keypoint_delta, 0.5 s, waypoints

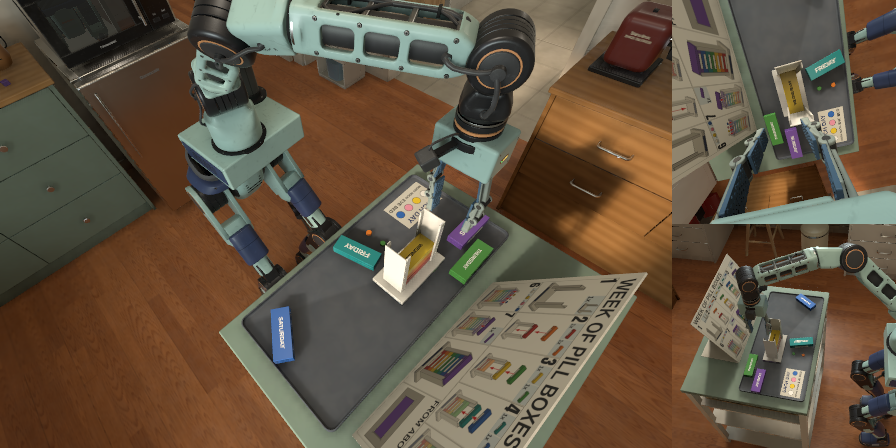R 161 497 366, 0 100 -1, -70 0 71, 60. Camera 717, -7 82 57, 100 9 0

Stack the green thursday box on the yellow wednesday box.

R560570500499500499501500501
